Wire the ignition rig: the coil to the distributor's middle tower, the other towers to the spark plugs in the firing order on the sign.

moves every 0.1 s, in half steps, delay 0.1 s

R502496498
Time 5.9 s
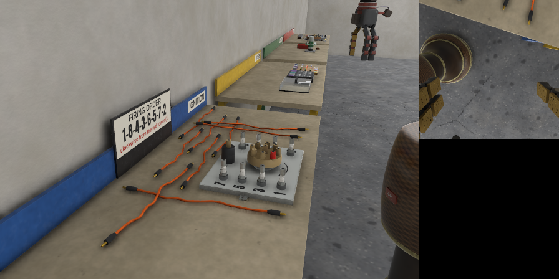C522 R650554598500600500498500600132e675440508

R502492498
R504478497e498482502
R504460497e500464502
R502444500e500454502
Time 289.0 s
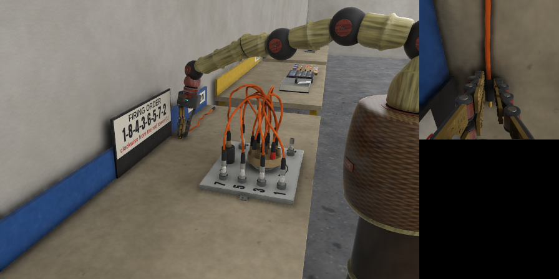C522 R475640618481598492593515467013e568537563

R507470495
R509446494500498502500
R515426491501494506500
R527428484499492506500
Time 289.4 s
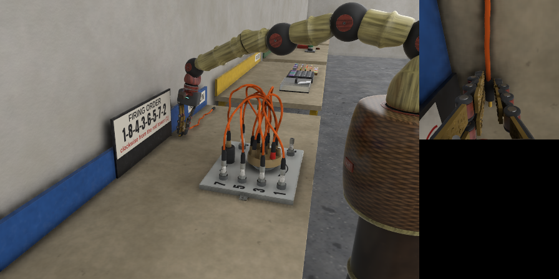C522 R475635618481598492593516467013e568531563

R535428481500488508500
R550436476499482515500
R563448469500476518500
R575454467500472522500
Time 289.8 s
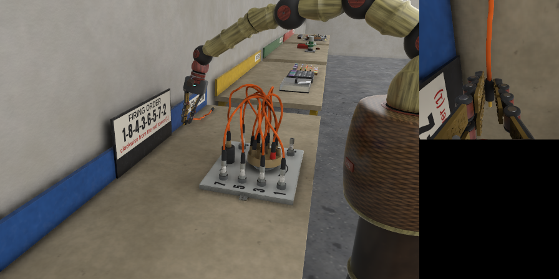C522 R482621614474596491594523476013e574508561

R585452465501468526500
R595454467502466530500
R605458473505466534500
R610464480507464535500
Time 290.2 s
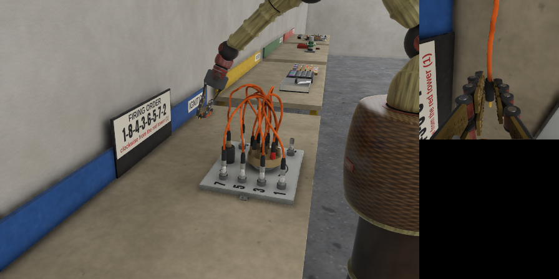C522 R499612607459590486591541497013e590489559

R614470489512464538500
R618476499514466542500
R624482506517468544500
R627484511520468547500
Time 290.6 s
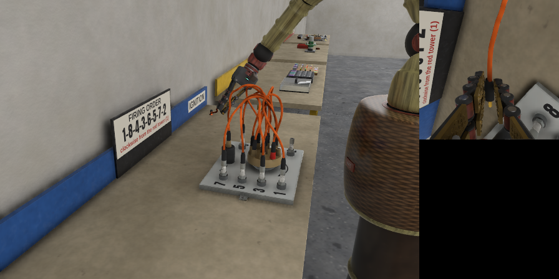C522 R522607605440577481574563522013e611482556

R627486515522468549500
R626490518524468550500
R626490518524468550500
R626490516522468551500
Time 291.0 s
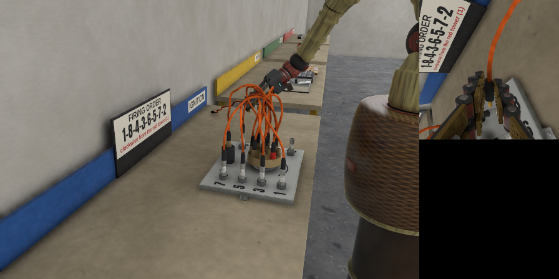C522 R549604607422557476542577547013e630487559

R622488508522468551500
R616488499522466551500
R602486480524466550500
R586484460524466550500
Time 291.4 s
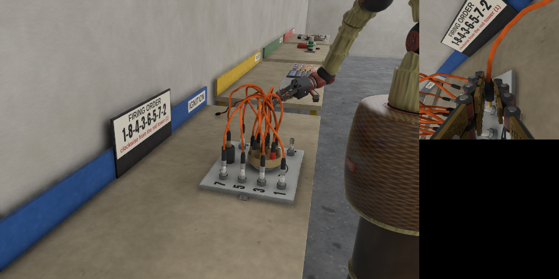C522 R573603609412533465502575566013e644499568

R562480435524466548500
R541478410524464548500
R523474389524464548500
R508474376524464546500
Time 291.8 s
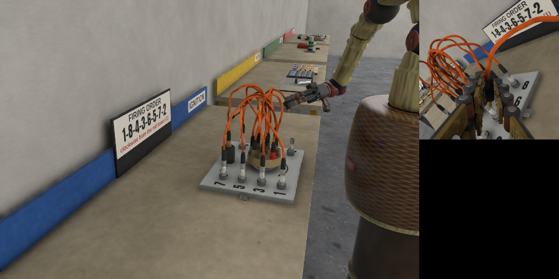C522 R587599597415511449462556574013e650508570

R500488376527464542500
R500514386534464538500
R502540410538468529500
R506558440540476518500
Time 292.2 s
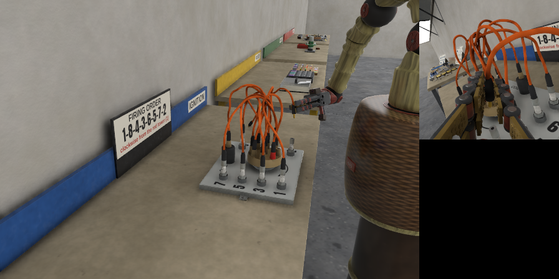C522 R587599570430501428430520568013e644511564

R507556464535484509500
R506544478525490505500
R505526485517494503500
R502510491
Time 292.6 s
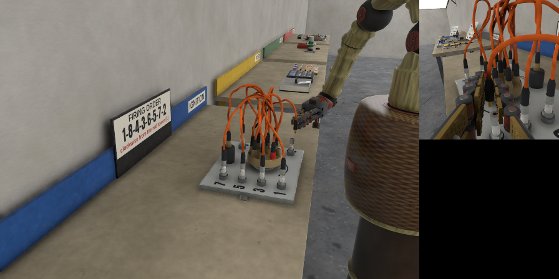C522 R587609563437511423422502563013e642513562

Re486462562
hold
hold
Re486464562
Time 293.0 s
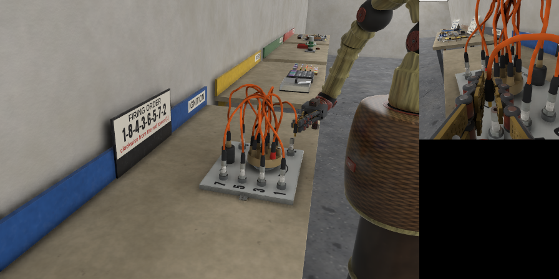C522 R587611563438514423422500562013e642513562

Re486464562
R500498500
hold
R500498500
Re484464562
Re486464562
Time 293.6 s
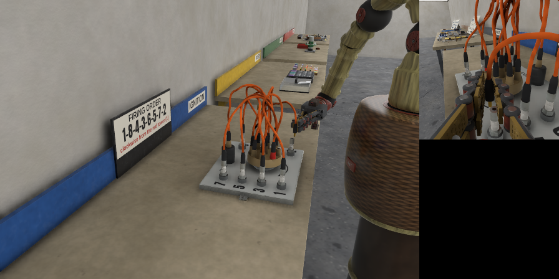C522 R587611563438514423422500562013e641513562

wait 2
R496500499500500502500e494502511
R490502500e489506518
R492504502500500502500
R498506500
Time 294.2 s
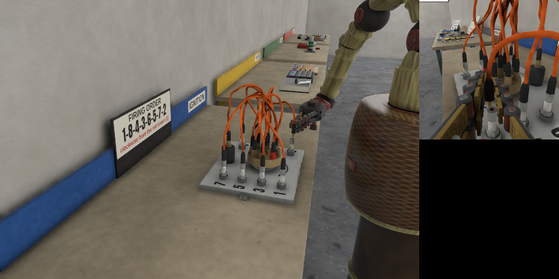C522 R585612563438513422422499562013e640514564

R502506498
R504508497
R504510497
R502510498
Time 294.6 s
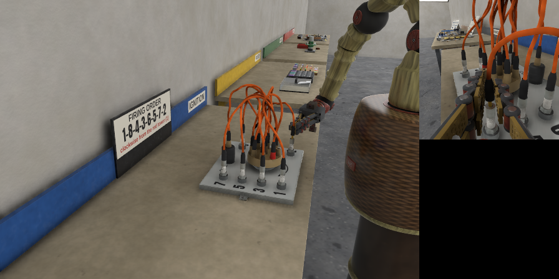C522 R585614563438513423422499562013e640515565

R502506498
R502504498
Re490488533
Re491486535
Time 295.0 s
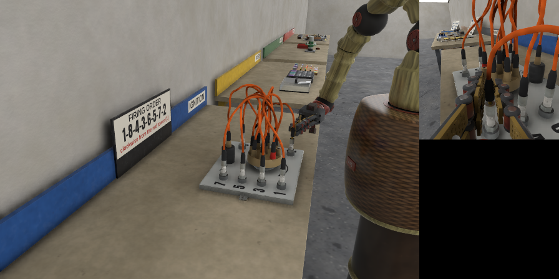C522 R585615563438512423422499562013e640517566

Re492488530
hold
Re493490526
R502502498
R501510496504500497500
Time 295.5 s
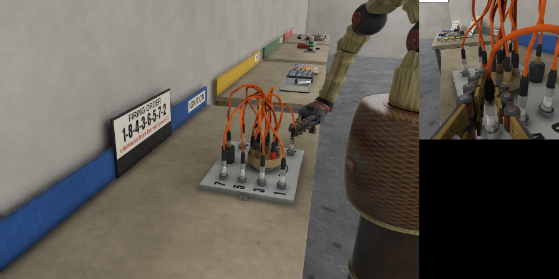C522 R585615563438513423422499562013e640516566

R499518496
R499518496503500495500
R499518496
R499520494
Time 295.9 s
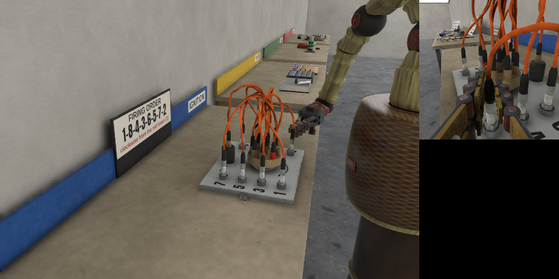C522 R585617563438513422422500562013e639518567

R501516496
R501516496
R501518496
hold
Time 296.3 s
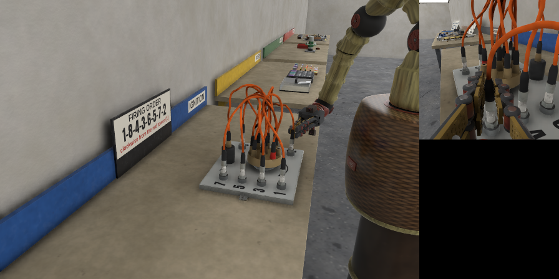C522 R585618563438512422422500562013e639519568

hold
R501506496505500497500
R502496498
R502494498
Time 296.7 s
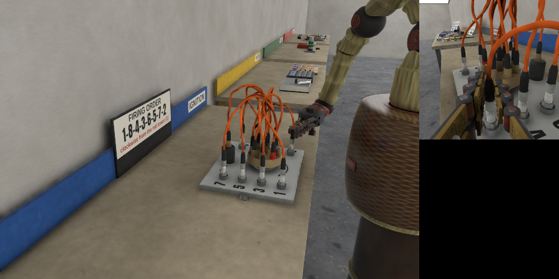C522 R585618563438513422422500562013e639518567

Re490472541
hold
hold
hold
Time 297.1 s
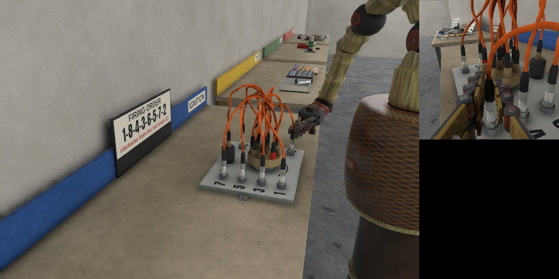C522 R585617563438514423422500562013e639517567

hold
R504494499500500502514
hold
hold
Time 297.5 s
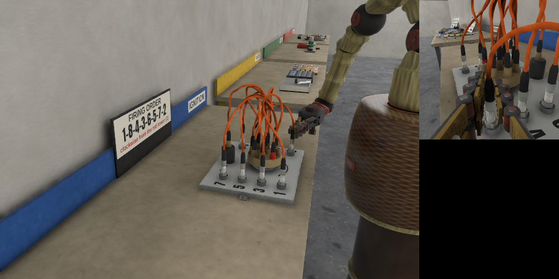C522 R585617563438514423422500562013e639517567

hold
hold
hold
hold
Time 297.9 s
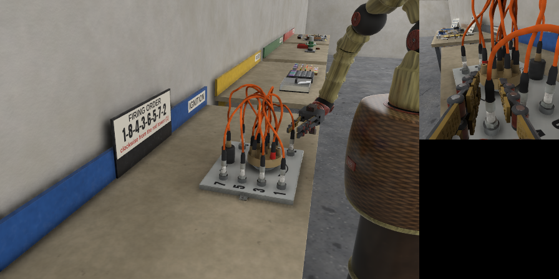C522 R585617563438514423422499562027e640517567

hold
hold
R515486513
R529476533
R543464561504500497500
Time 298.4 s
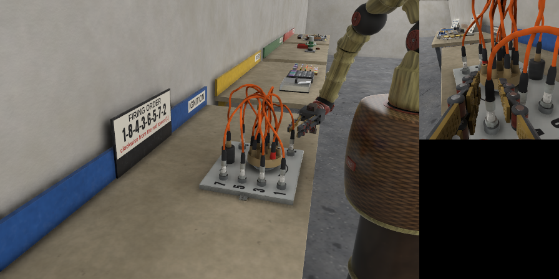C522 R587616565438514423422499562027e640516567

R548460578509500492500
R543462602523500483500
R533472614535500473500
R520476622546498464500
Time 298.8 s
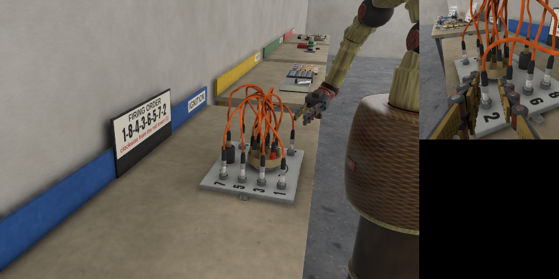C522 R596609584440528425422499563027e646510570

R508480623549498462500
R487478619551498461500
R463474611550498464500
R434470597548496466500
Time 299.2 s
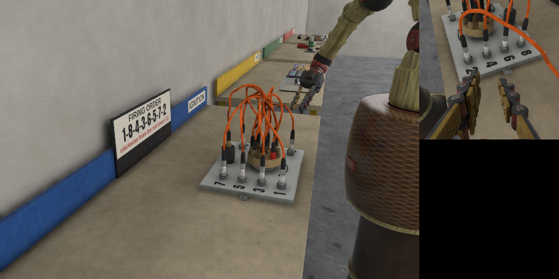C522 R596605609453565441421500562027e644497569

R412470579547494468500
R393474554542490473500
R381480528538486478500
R377492498531478484500
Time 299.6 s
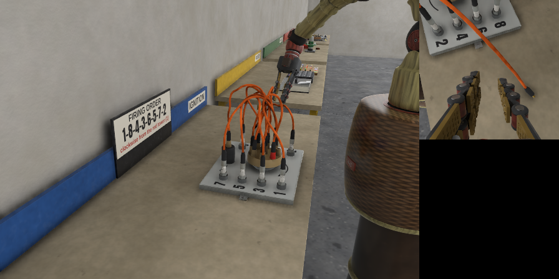C522 R577600624473588462418499557027e632489565

R376498474526474489500
R384508450521470492500
R391514436517468495500
R398518427514466497500
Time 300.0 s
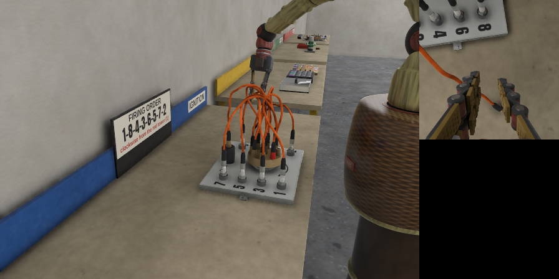C522 R552601619488596474408499539027e616488560

R399518424510464500500
R400520420508464500500
R403520422508466500500
R403520422510466500500
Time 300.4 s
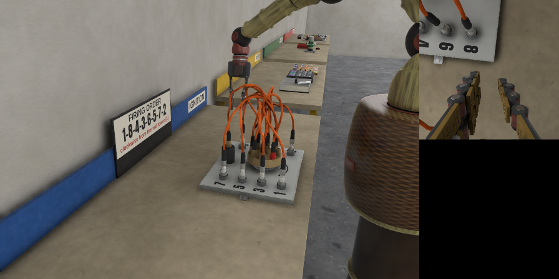C522 R530606603496598479401499514027e602491553

R407520423510466500500
R417516431508470500500
R434512444504476501500
R453506460504482501500
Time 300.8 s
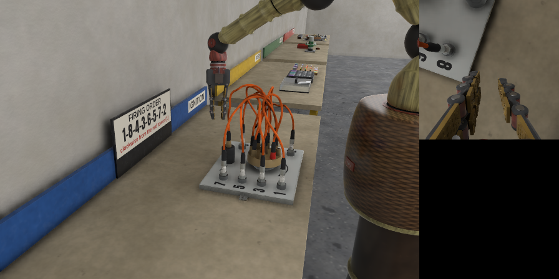C522 R511610589501599485400500491027e589496546

R470504473502488502500
R487500484
hold
R502494498
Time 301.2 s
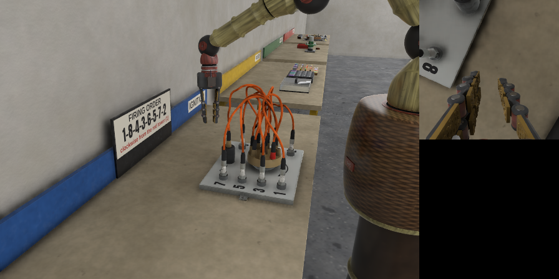C522 R505612584502599486401500483027e584498543

hold
hold
B497498500
B492493500
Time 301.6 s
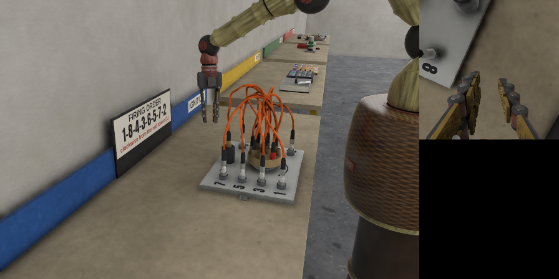C522 R505612584502599486401500484027e584498543

B485488500
B479483500
B473479499
B468474499
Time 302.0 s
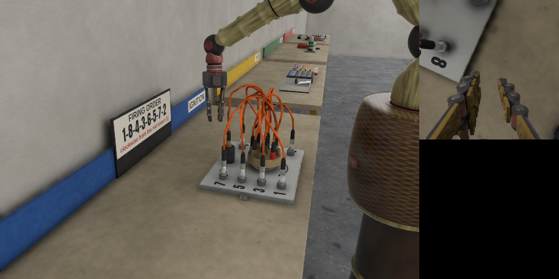C522 R511612590502599486401500484027e590498548

B464471500
B461468500
B458466499
B456464499
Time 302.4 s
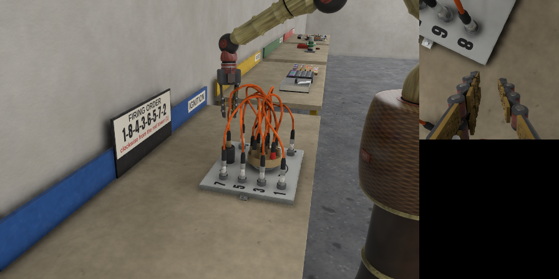C522 R526612603502599486401500484027e604498560

Re497520496 B455464500
B455464500
B456464499
B458465499
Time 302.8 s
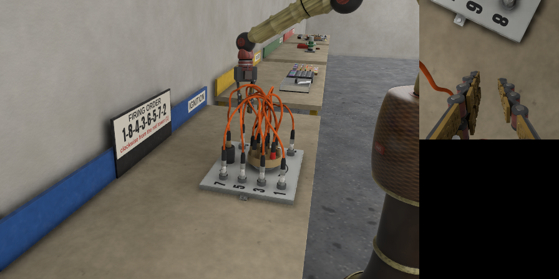C522 R545612619502599486401499484027e622499575

B460468500
B464471500
B468474499
B473478499
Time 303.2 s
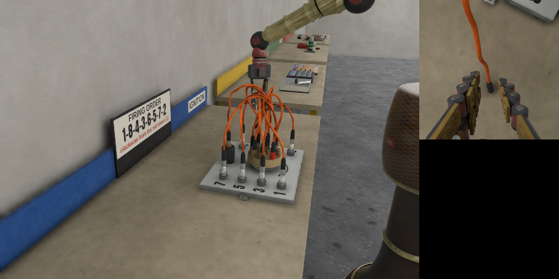C522 R561612633502599486401499484027e638499589

B478482500
B485487500
B491492500
hold
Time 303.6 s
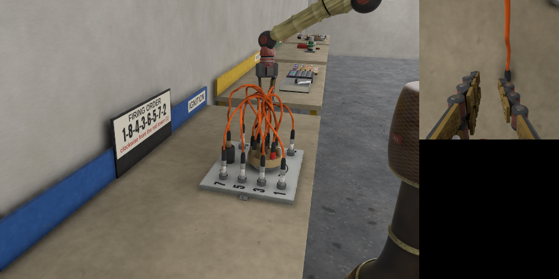C522 R569612640502599486401499484027e647499597

hold
hold
hold
hold
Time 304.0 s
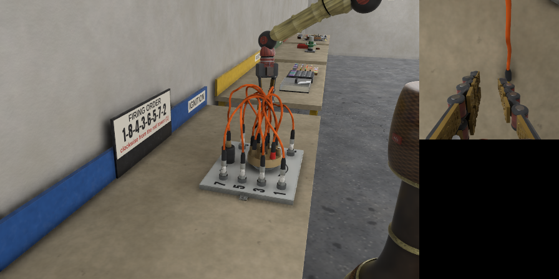C522 R569612640502599486401500484027e648499598

hold
hold
hold
R493508495500496500500
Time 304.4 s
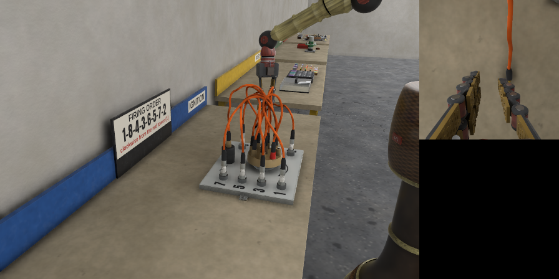C522 R569612640502599486401499484027e649499598

R480522494500492500500
R467540490502486500500
R459550488502482502500
R460560485502482502500
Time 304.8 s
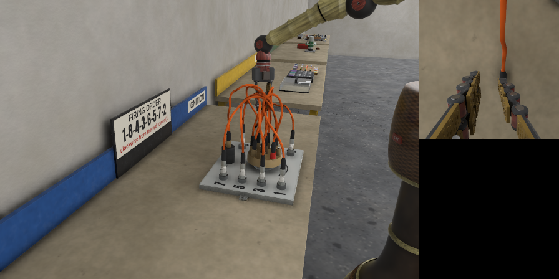C522 R564618639503599487403500477027e644504599

R469564488502486502500
R485560489
R498550490
R505534493
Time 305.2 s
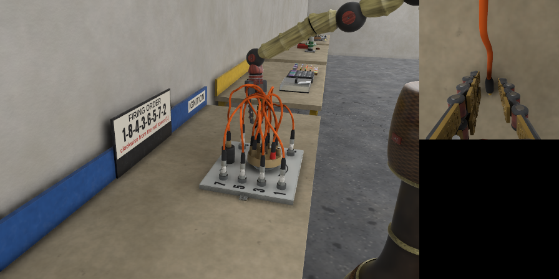C522 R558632637505599488405500469027e638516599

R505522495
hold
R502500498
hold
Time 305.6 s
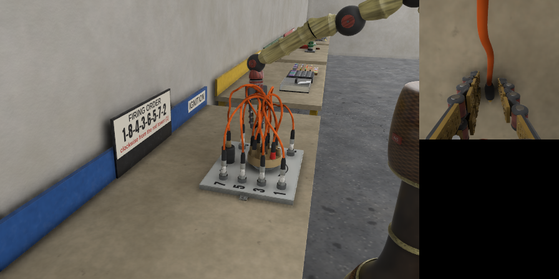C522 R558636637504599488405500469027e637519599

hold
R504496497500500500473
hold
hold
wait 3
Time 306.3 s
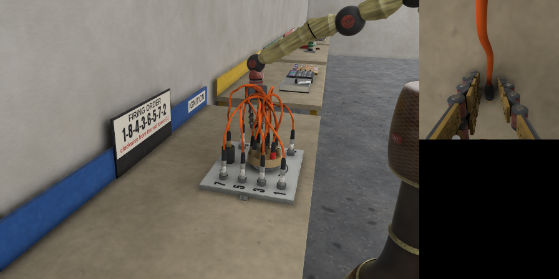C522 R558636637504599488405500469025e637519599

hold
hold
hold
hold
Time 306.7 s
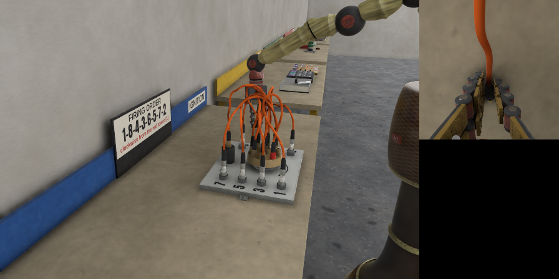C522 R558636637504599488405500469014e637519599

hold
hold
hold
hold
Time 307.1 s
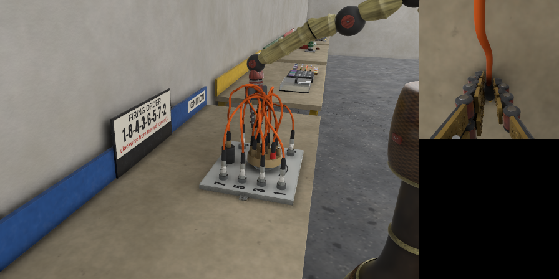C522 R558636637504599488405500469013e637519599

R502470498
R505444495500502500500
R517418484502512500500
R538414466505524497500
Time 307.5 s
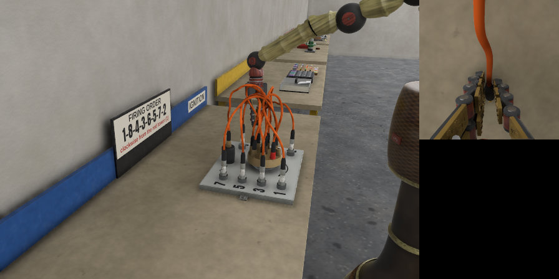C522 R558630636503599488404500470012e640511597

R558426446509540494500
R576450430509554492500
R582470422510560490500
R581472425510562490500
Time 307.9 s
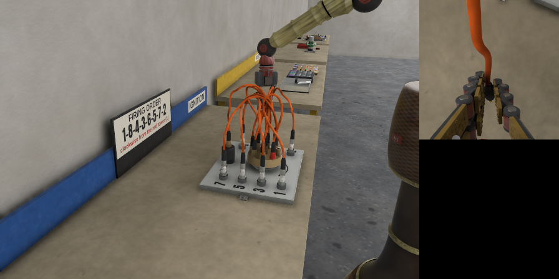C522 R569618627503600492400503496012e648496590

R579474425510562490500
R579474425510562490500
R578474423510562490500
R576474422511562492500
